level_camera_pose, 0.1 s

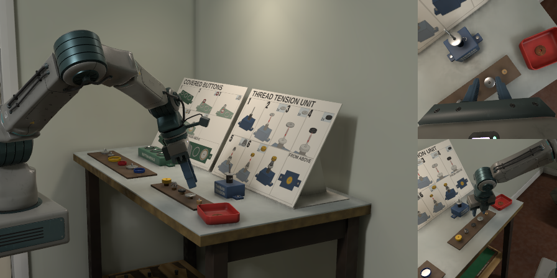R -44 415 1562, 33 94 1, -2 2 -100, 36. Camera 469, 0 19 98, 100 0 0
R489604641533594501498502400036

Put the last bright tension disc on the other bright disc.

R487605640533594501498501400036
